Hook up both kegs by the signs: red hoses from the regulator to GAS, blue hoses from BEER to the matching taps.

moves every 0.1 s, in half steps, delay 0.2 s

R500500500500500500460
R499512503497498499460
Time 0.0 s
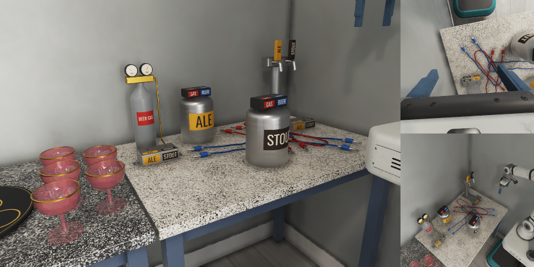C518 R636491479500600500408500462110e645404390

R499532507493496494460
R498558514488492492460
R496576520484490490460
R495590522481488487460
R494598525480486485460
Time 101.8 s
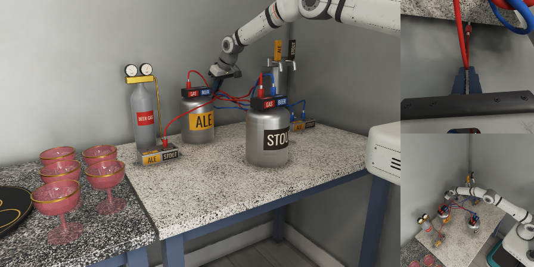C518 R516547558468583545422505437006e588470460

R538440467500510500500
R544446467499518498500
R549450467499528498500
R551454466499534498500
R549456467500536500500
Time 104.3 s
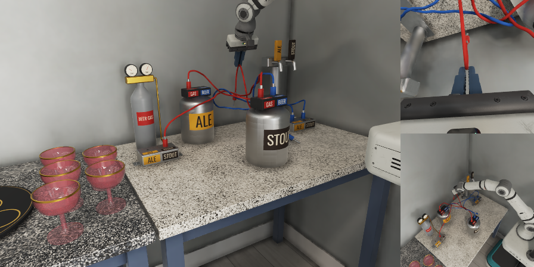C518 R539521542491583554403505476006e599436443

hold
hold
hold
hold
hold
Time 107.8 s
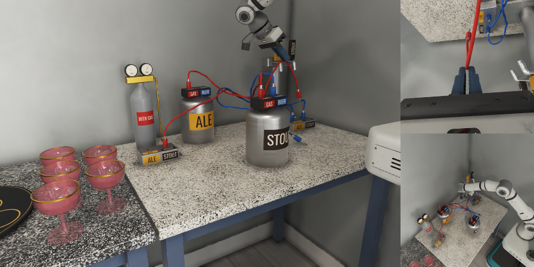C518 R584517516568572513471509595006e599436442

R558540478501538497500
R556544479499534498500
R551542481499532498500
R545536484499528498500
R537530485499524498500
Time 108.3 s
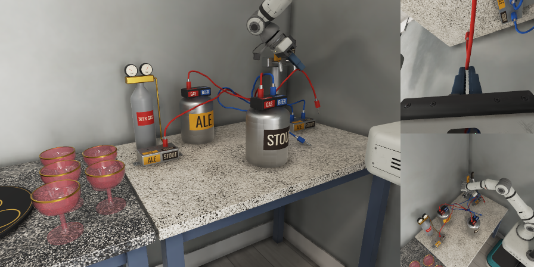C518 R598527511570571491503509600006e603439448

R528522489500518500500
R521516493500512500500
R512508497500506500500
hold
hold
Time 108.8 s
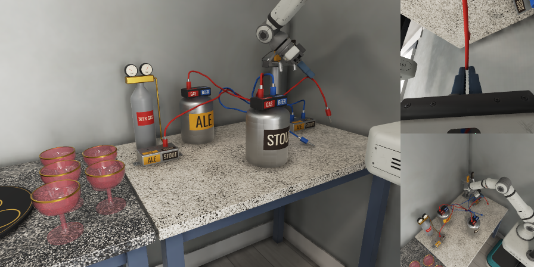C518 R605532508568571481517509598006e605440452

hold
hold
hold
hold
hold
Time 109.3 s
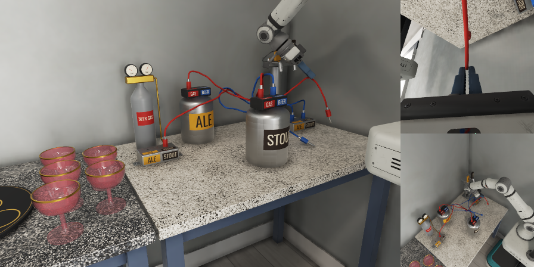C518 R605532508568571481517509598006e605440452

hold
hold
hold
R504506498
R510512498
R517520494
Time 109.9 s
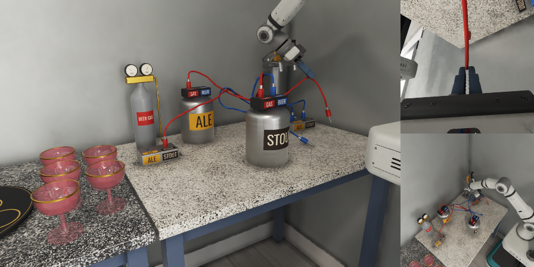C518 R605532508568571481517509598006e605440452

R522526495500502500500
R526534495
R529540496
R529546496500502500500
R524552494501502502500
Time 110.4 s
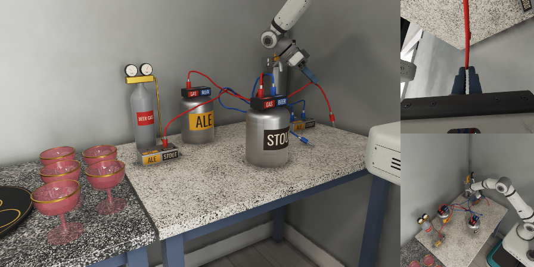C518 R610539507568571481518509598006e607441454

R501554502504502509500
R477552508507502516500
R460550514509502520500
R456550513507502521500
R456550513508502523500
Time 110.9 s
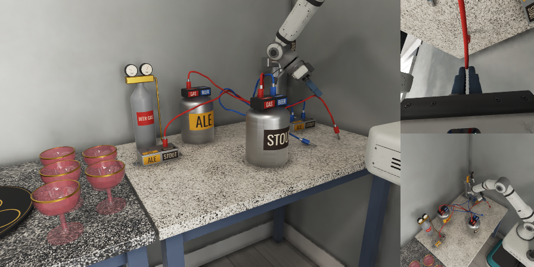C518 R610552508562576482519508598006e606446457

R458554510511502524500
R465556509512500526500
R472558506512500526500
R480558505508500523500
R488556503508500518500
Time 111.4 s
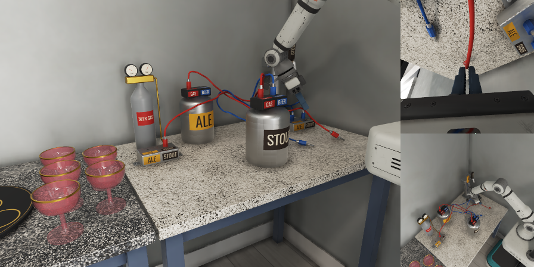C518 R600565511546588488519504598006e605449459

R495550502507500516500
R498540501506500513500
R498528501504500509500
R497522499503500507500
hold
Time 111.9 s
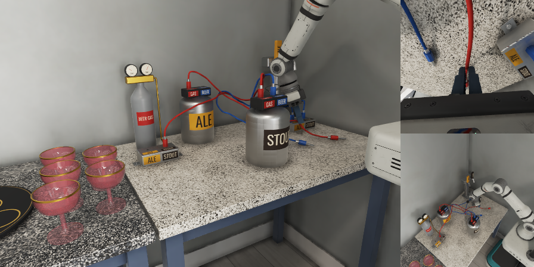C518 R598578511533594493519500598006e606452462

hold
R500500500
hold
hold
R500498500500500500523
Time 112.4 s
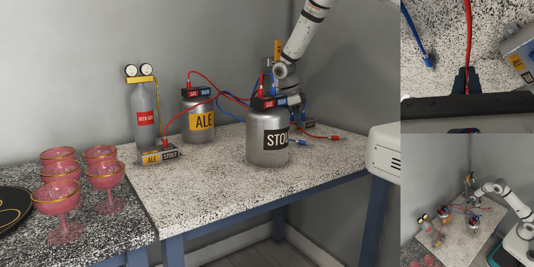C518 R597580511531595494519500598006e606452462

hold
hold
hold
hold
hold
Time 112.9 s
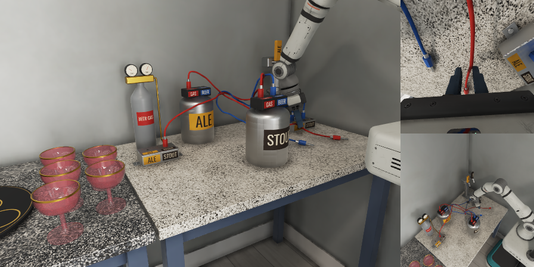C518 R597580511531595494519500598028e606452462

R497486499
R489460500
R484438503
R480428505
R486444502
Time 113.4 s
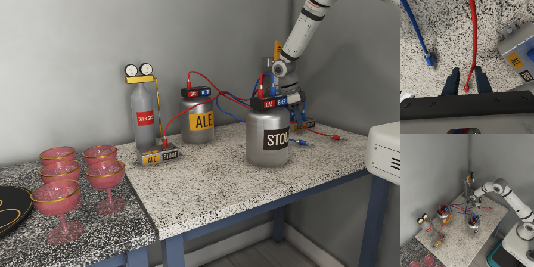C518 R596575511531595494519500598029e606448459

R492470501
hold
hold
hold
hold
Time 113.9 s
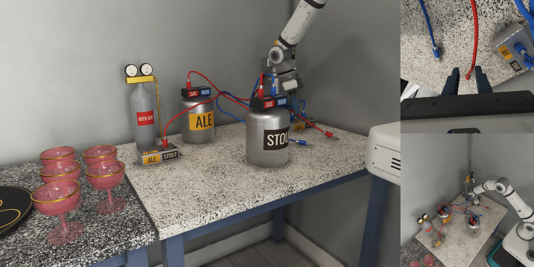C518 R594566512531595494519500598029e607445457

R500480500
R500460500
R501446497
R501450497
R500468500
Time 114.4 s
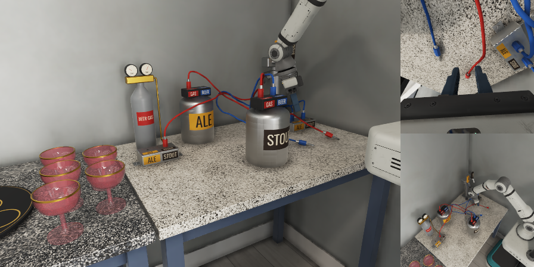C518 R594561512531595494519500598029e608441454

hold
hold
hold
hold
R499500498496492502504
R498500496491484504500
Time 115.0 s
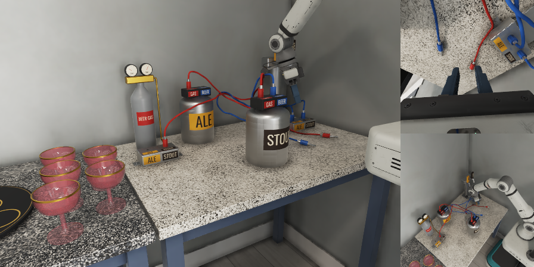C518 R594556512531595494519500598029e609439453

R499500494487478506500
R499500492485474507500
R498500490484468509500
R498500490483466510500
R498502490483464510500
